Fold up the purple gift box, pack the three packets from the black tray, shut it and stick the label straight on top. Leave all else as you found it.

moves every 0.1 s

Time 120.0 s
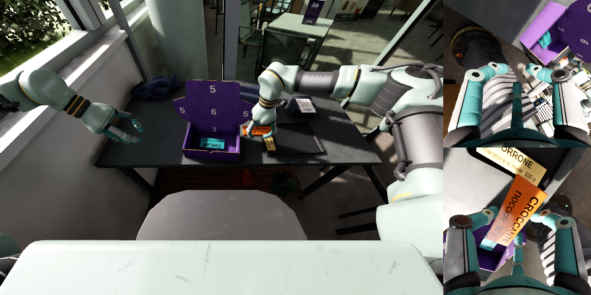C554 R534618358500600500494500400054t500458646i526518645m474518645e592545320 L423599339557582504529475592035t500525647i522487646m478487647e358542273

R414504502500503501500i494493498m506493498
R413504507500503501500
R415505508
R427513505500502501500
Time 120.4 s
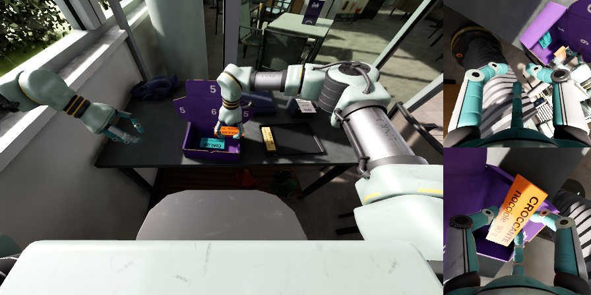C554 R503620360500600500491500400054t500458646i525518645m475518645e565548329 L423599338557582504529475592035t500525647i522487646m478487647e358542273

R443523502500502501500
R467535499
R486542497
R498539496501500500500
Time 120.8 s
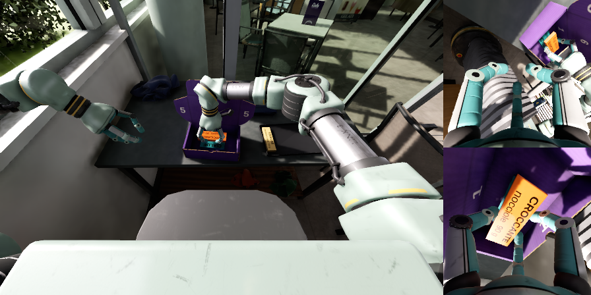C554 R488632361500600499489499401054t500458646i525518645m475518645e550556329 L424599338558582504529475592035t500525647i522487646m478487647e359542273

R501529496t500510498i496494498m504495498
R501515498t500504500i499498500m501498500
Rt500499500i501500500m499500500
Rt500498500i502501500m498501500
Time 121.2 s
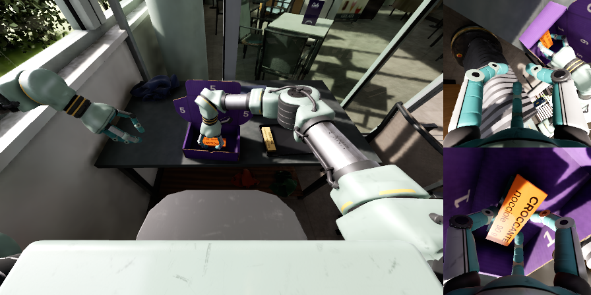C554 R488640360500600500489500401055t500456647i525519645m475519645e548562329 L424599338557582504529475592035t500525647i522487646m478487647e358542273

Rt500497500i503501500m497501500
Rt500497500i504502500m496502500
Rt500491500i513506501m486506501
Rt500494500i513505501m486505501
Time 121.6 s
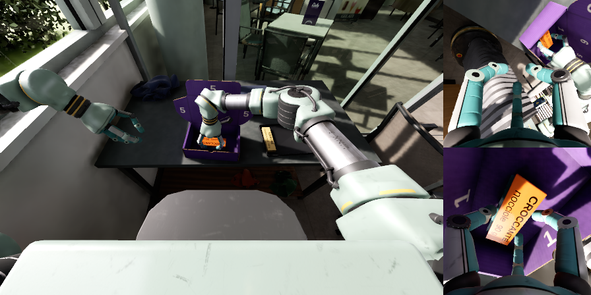C554 R488640360500600500489500401067t500451647i531522646m469522646e548562329 L424599338557582504529475592035t500525647i522487646m478487647e358542273

Rt500499500i511503501
Rm494501501
R501496499i503500500
R501478500
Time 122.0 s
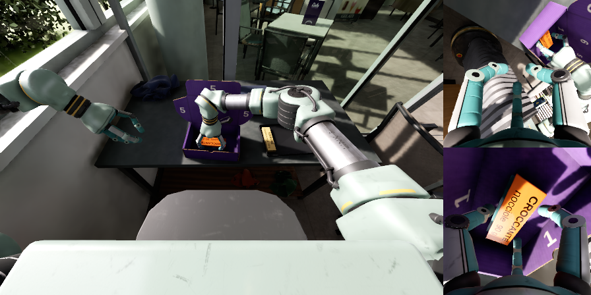C554 R488640360500600500489500401083t500450647i542525646m458525647e548562329 L424599338558582504529475592035t500525647i522487646m478487647e358542273

R504457502t500503500i497498500m503498500
R516447502500495500500t500505500m504497500
R531451500500490500500t500505500m504497500
R554465496500482500500i497498500m503498500
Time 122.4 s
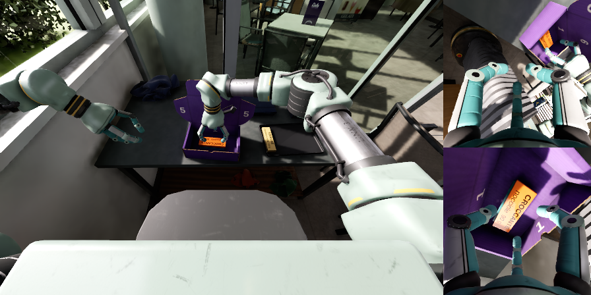C554 R492624361500600500494500400075t500454647i539523646m460523647e554551330 L424599338558582504529475592035t500525647i522487646m478487647e358542273

R572477493500476500500t500506499i492495499m508495499
R585486490500471500500t500501500i500499500m501500500
R588489489499469500500i502501500
R584491492500467500500t500498500m497502500
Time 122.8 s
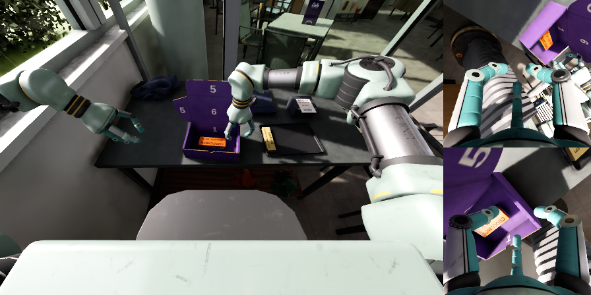C554 R519618358500600501527501404069t500457647i537521646m464521647e580543325 L424599338557582504529475592035t500525647i522487646m478487647e358542273

R578493496499464500500
R569497503500460499500
R560500511500455499500
R550505519500450499500
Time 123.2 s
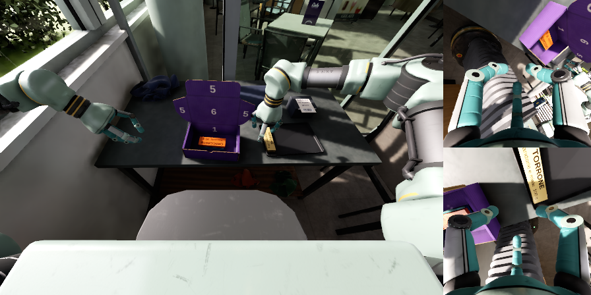C554 R545617359500600501568500427072t500456646i538522646m462522647e598539316 L423599339558582504529475592035t500525647i522487646m478487647e358542273

R542508526500446500500
R536510528500444500500
R532510528500445500500
R522507520500460499500
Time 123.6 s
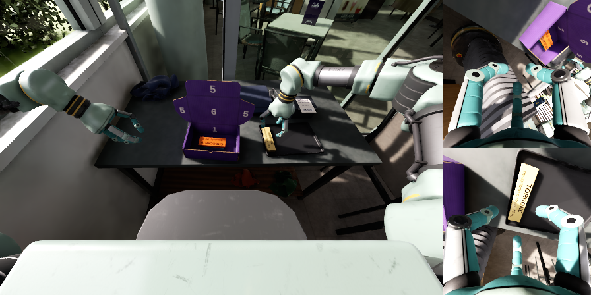C554 R559620368500600500599500485072t500456646i538522646m462522647e601540315 L423599338557582504529475592035t500525647i522487646m478487647e358542273

R512503510
hold
R501499498501499500500
hold
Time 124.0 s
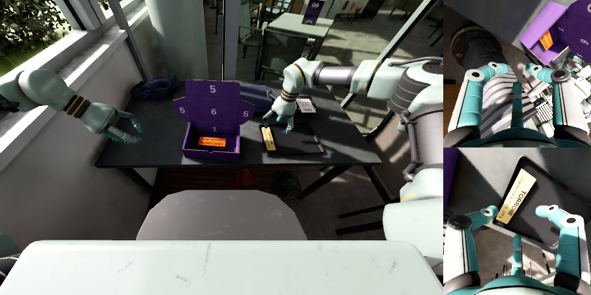C554 R561621371500600500600500503072t500456646i538522646m462522647e600540315 L423599338557582504529475592035t500525647i522487646m478487647e358542273

hold
R503514500
R504529501500501500500
R505539501
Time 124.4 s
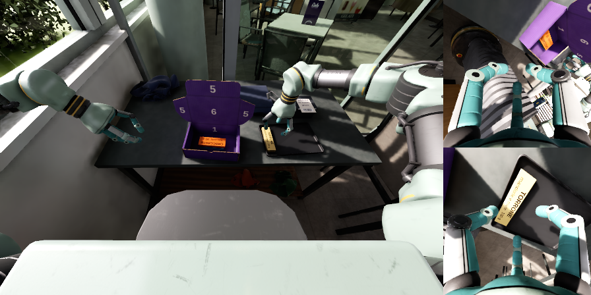C554 R562626371500600500600500503072t500456646i538522646m462522647e600543316 L423599338557582504529475592035t500525647i522487646m478487647e358542273

R505538500
R504533499
R502527499
R500517499
